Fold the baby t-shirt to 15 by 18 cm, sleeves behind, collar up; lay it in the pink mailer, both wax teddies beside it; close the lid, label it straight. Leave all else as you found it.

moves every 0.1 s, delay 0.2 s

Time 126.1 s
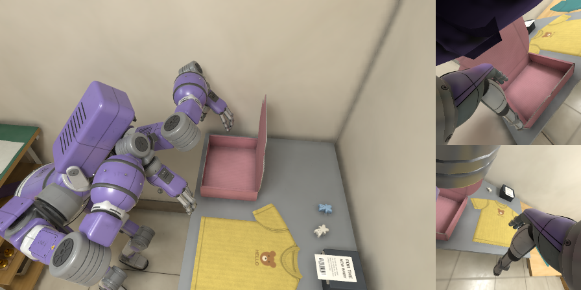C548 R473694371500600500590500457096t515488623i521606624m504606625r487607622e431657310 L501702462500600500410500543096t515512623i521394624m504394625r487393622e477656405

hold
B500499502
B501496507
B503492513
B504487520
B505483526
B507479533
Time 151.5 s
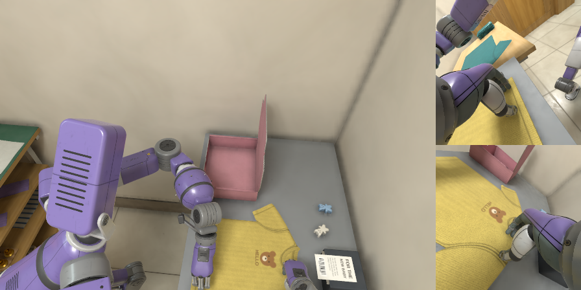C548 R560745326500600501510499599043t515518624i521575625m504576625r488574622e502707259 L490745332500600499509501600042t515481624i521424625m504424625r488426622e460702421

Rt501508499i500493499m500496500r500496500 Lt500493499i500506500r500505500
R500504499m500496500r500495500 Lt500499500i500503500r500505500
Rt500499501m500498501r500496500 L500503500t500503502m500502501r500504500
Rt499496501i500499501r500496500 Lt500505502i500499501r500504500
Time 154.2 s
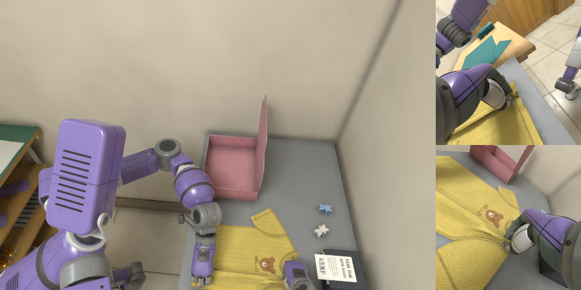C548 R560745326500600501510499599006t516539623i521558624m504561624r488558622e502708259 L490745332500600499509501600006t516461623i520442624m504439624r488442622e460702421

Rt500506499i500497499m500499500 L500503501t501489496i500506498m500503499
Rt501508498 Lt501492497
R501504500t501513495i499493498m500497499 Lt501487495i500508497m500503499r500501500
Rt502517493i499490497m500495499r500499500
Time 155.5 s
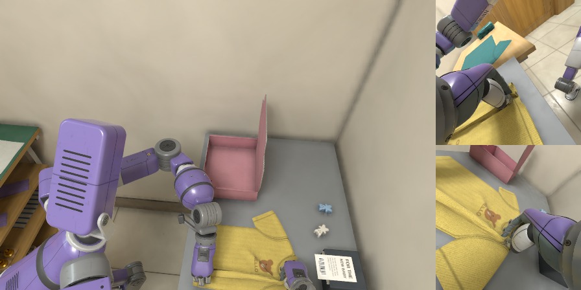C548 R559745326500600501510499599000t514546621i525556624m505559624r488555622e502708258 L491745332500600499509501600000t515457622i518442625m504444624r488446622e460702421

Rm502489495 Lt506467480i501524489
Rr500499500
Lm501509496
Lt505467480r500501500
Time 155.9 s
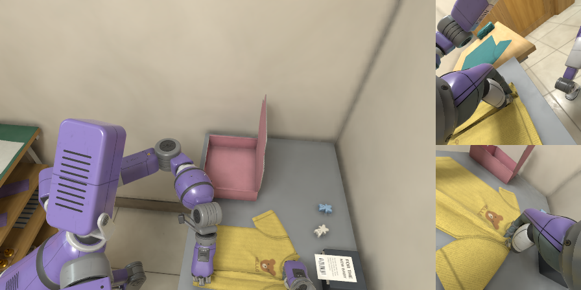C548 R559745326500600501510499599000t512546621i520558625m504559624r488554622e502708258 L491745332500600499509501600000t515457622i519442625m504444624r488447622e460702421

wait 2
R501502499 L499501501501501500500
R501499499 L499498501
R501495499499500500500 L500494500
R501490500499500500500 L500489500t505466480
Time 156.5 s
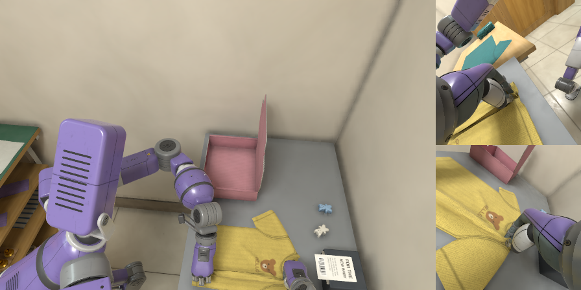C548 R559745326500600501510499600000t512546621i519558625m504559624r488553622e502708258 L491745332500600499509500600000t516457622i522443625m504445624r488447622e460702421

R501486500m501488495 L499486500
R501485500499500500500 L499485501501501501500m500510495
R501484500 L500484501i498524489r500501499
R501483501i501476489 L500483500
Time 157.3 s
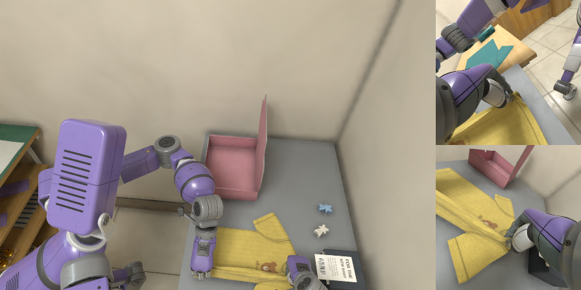C548 R560734326500600499510501599000t512546621i520557625m504559625r488553622e503703260 L491734333500600501511499599000t515456622i520442625m503445624r488448621e461696420

R500475502 L500475502
R501474503t508531481 L500474502
R501474502 L500473501
R500474502 L500473501
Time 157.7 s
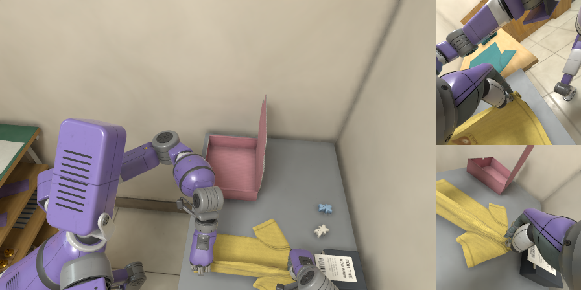C548 R560724327500600499510501599000t512546621i520558625m504559625r488553622e504698262 L491723334500600501511499599000t515456622i520442625m503445624r488448621e461690420

R500474502e502483507 L500475501
R501474502 L500475501e499484497
R501476501 L500476501
R500477501 L500476500
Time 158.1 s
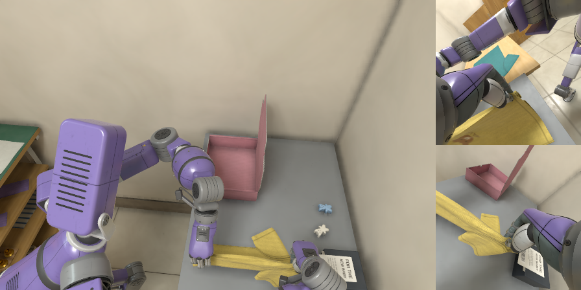C548 R560712328500600499510501600000t512546621i520558625m504559625r488553622e505692266 L491712334500600501511499599000t515456622i520442625m503445624r488448621e461685418

R500479500 L500479500
R500478500 L500479500
R500480501 L500480500
R500480500 L500479500
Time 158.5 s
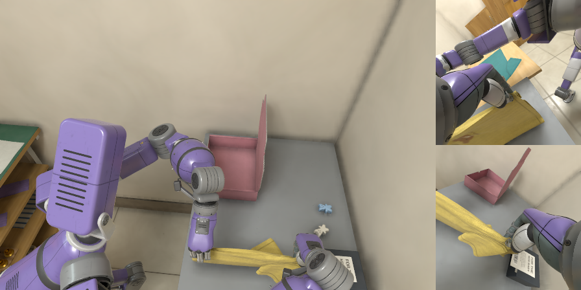C548 R560702328500600499510501599000t512546621i520558625m504559625r488553622e506686269 L491702334500600501511499599000t515456622i520442625m503445624r488448621e461679416

R501480500 L500480500e498485495
R501480500 L500480499
R500480500 L500481500
R500480500 L499481500
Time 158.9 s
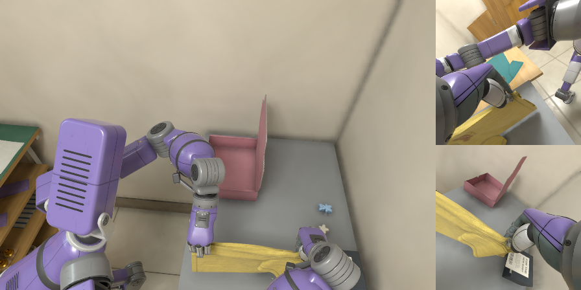C548 R560693328500600499510501599000t512546621i520558625m504559625r488553622e506681273 L491693334499600501511499599000t515456622i520442625m503445624r488448621e461674414

R500481501 L500481500
R500482501 L500481500
R500482500 L500482500
R500483500 L500483499
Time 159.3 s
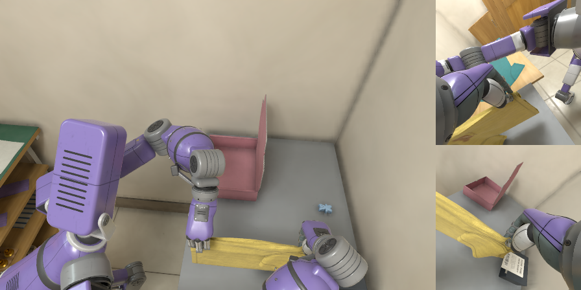C548 R560685328500600499510501599000t512546621i520558625m504559625r488553622e505675278 L491685334499600501511499599000t515456622i520442625m503445624r488448621e460669412

R501485500 L500484499
R501487500 L500486500
R500489500 L500490500
R500493500 L500494500
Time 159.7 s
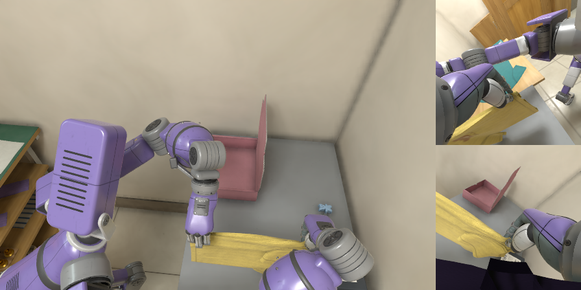C548 R560678328500600499510501599000t512546621i520558625m504559625r488553622e504668284 L491677334499600501511499599000t515456622i520442625m503445624r488448621e460666409

R500497500 L499497500
hold
hold
hold
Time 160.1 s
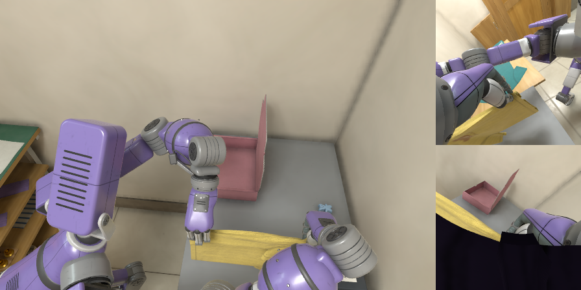C548 R560674328500600499510501600000t512546621i520558625m504559625r488553622e502665287 L491674334499600501511499599000t515456622i520442625m503445624r488448621e460664408

hold
hold
hold
hold
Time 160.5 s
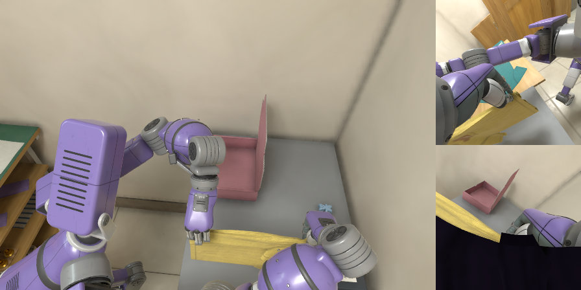C548 R560674328500600499510501599000t512546621i520558625m504559625r488553622e502665287 L491674334500600501511499599000t515456622i520442625m503445624r488448621e460664408

hold
R500502502 L501502502
R500504503502499500500 L501505504501499499500
R501507506503499500500 L501508508502499499500e496499508
R500509507503500500500 L501510509503500499500
R500509509504500500500 L501509511503500500500
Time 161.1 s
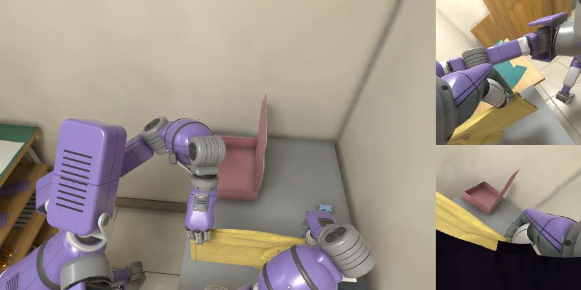C548 R560676329500600501509499600000t512546621i520558625m504559625r488553622e503666286 L491676335500600502510498599000t515456622i520442625m503445624r488448621e460664408

R500510509504500500500 L501510511503499500500
R501509511503500500500 L501509512503499500500
R501508512503500500500 L501508513503500499500
R501507514503500500500 L501507513503500499500
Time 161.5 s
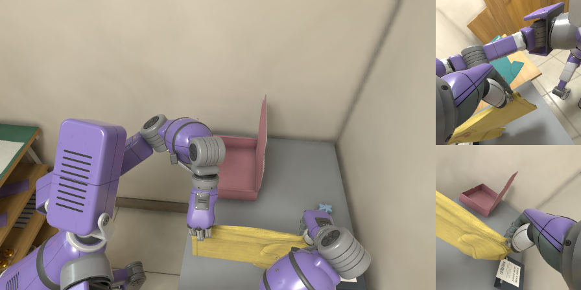C548 R560680333500600506509494599000t512546621i520558625m504559625r488553622e505672283 L492680340501600506509494599000t515456622i520442625m503445624r488448621e458665412

R501508513503500499500e501506496 L501507513503500500500
R501509512503500499500 L501508512504500500500
R501508511503500500500 L501509511503500500500
R501509511503500500500 L501509511503500500500
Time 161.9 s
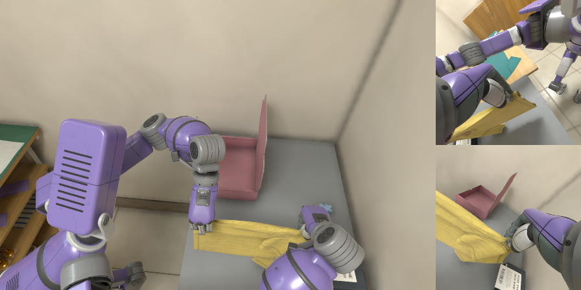C548 R561683339501600510509490599000t512546621i520558625m504559625r488553622e506675282 L492683346501599510509490599000t515456622i520442625m503445624r488448621e457667415

R501510512503500500500 L501510512503500500500i500525489
R501511510503500500500 L501511510503500500500
R501511509503500500500 L501511509502500500500r500501500
R501512509503500500500 L501511510502500500500t506466480i500525488
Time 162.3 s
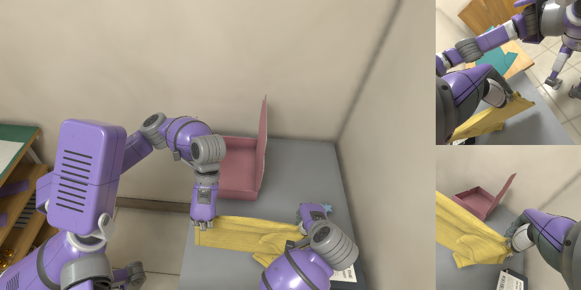C548 R561687344501599514509486599000t512546621i520558625m504559625r488553622e507679282 L492687351502599515509485598000t515456622i520442626m503445624r488448621e457669418

R501511510503500500500 L501511510503500499500e496502507
R501512510503500499500 L500512510503500499500e496501507
R501512510 L501511510503500500500
R502511510502500500500 L501511510502500500500
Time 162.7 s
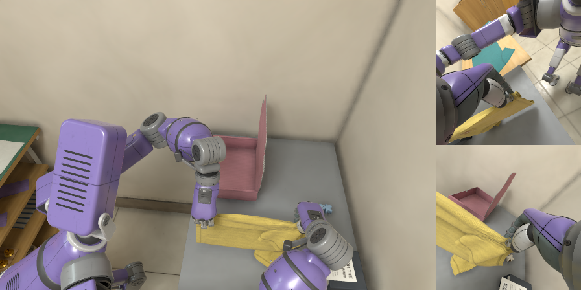C548 R562692349501598518509482598000t512546621i520558625m504559625r488553622e507683281 L493692355502598519509481598000t515456623i521442626m504445624r488449621e456671421

R501511511503500500500 L501511510502500500500
R501510511503500500500 L501510511503500500500
R501509511503500500500 L501509511503500500500
R501508512503500500500 L501508512502500500500
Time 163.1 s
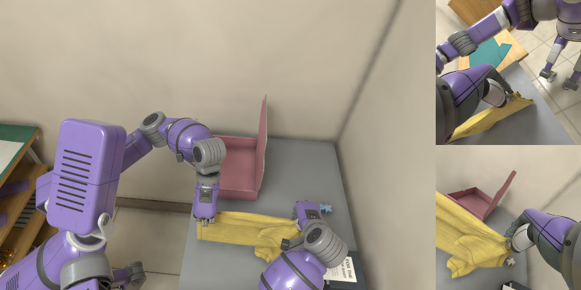C548 R562697353502598522509478597000t512546621i520558625m504559625r488553622e508687281 L493697360502598522509478597000t516456623i521442626m504445624r488449621e454673423

R502508513503500499500 L501508513502500500500
R502508512502500499500 L501508513503500500500
R501508512502500500500 L501508512503500499500
R501509512503500500500 L501508512503500499500
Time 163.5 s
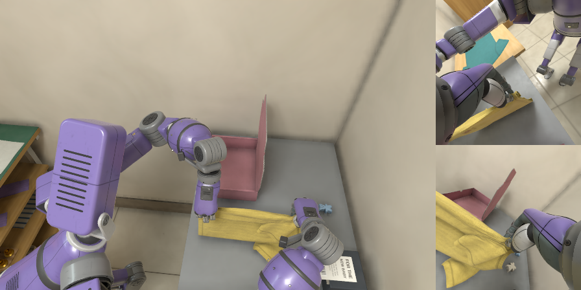C548 R563701359502597526509474596000t512546621i520558625m504559625r488553622e508690283 L494701365502597525509475596000t516456623i521442626m504445624r488449621e453675426

R501510511 L501509511503500500500
R501510510502500499500 L501510510
R501510511503500499500 L501511510502500500500
R501511511503500500500 L501511511503500500500e495502506
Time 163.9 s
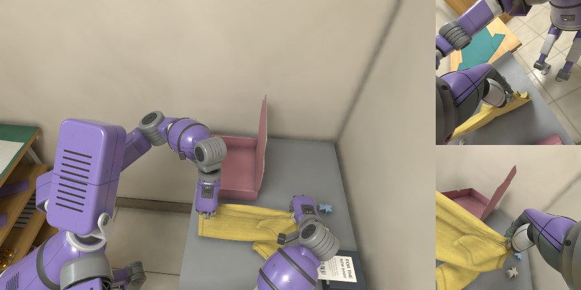C548 R563704364502596529509471595000t512546621i520558625m504559625r488553622e509693285 L494704370503596529509470595000t516456623i521442626m504445624r488449621e452676428

R501511510502500500500 L501511510e495502506
R501510508502500500500 L501509508502500499500
R501509507 L500509508
R501507505501500500500 L500507506502500500500
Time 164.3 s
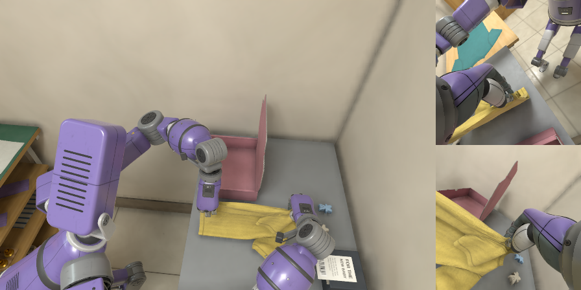C548 R563709368503595532509468594000t512546621i520558625m504559625r488553622e509696287 L495709375503595532509468594000t516456623i521442626m504445624r488449621e450678431

R500505504501500500500 L500505504
R500503502
hold
hold
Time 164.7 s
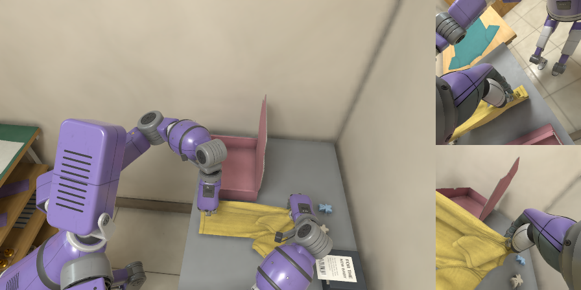C548 R564712370503594534509466594000t512546621i520558625m504559625r488553622e509699288 L495712377503594534509466593000t516456623i521442626m504445624r488449621e449679432

hold
hold
hold
hold
hold
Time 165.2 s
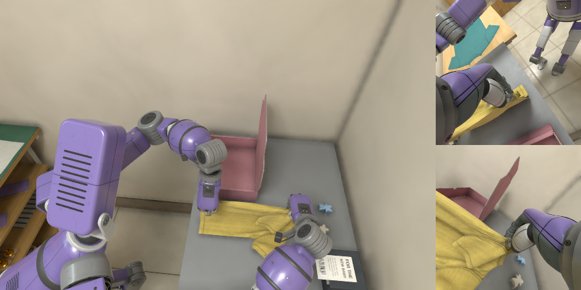C548 R564712371503594534509466594000t512546621i520558625m504559625r488553622e509699288 L495712377503594534509466593000t516456623i521442626m504445624r488449621e449679432

L500501500
R500502498 L500502498
R500504496501500500500 L500504497501500500500
R500507494502500500500 L500507495
R499509493502500499500 L499509493502500500500
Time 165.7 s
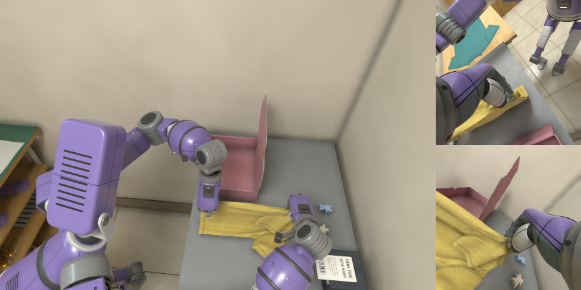C548 R564712370503594534509466594000t512546621i520558625m504559625r488553622e509699288 L495712377503594534509465593000t516456623i521442626m504445624r488449621e449680432

R499510493502500499500 L499510492502500499500
R499509493502500500500 L499510492502500499500
R500510493502500500500 L499510493502500500500
R500510493502500500500 L499510493502500500500
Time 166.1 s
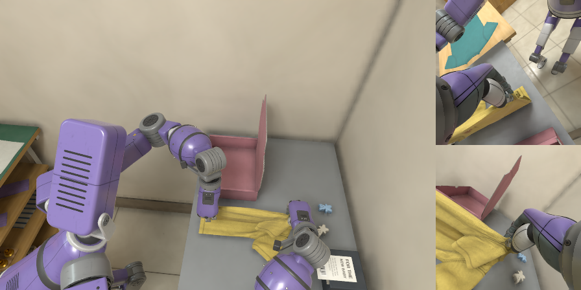C548 R563716367504593537509463593000t512546621i520558625m504559625r488553622e508703284 L495716374504593537508463592000t516456623i521442626m504445624r488449621e451681431

R499510492502500500500e498506488 L499510493502500500500
R499510492502500500500 L499510493502500500500
R499511492502500500500 L499510492502500500500
R500510493502500500500 L500509493502500500500
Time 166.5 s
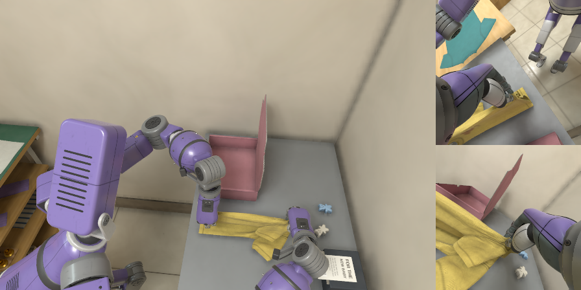C548 R563720364504592539509460591000t512546621i520558625m504559625r488553622e508706279 L494720371504592540508460591000t516456623i521442626m504445624r488449621e453682429

R499510493502500500500 L499510493502500499500
R499510493502500500500 L499510493502500499500e503499496
R499510493503500500500 L499510493502500500500
R500510493 L500510493502500500500
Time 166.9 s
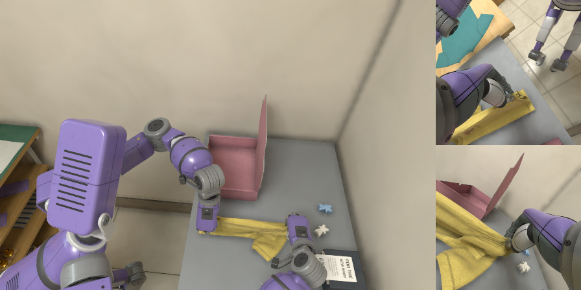C548 R563725361504591542509458590000t512546621i520558625m504559625r488553622e507710275 L494725368504590543508457590000t516456623i521442626m504445624r488449621e455683427

R500511493502500500500 L499511493502500500500
R499510493502499499500 L499510493502500500500
R499510493503500500500 L499509493502500500500
R500510493503500500500 L499510493502500499500
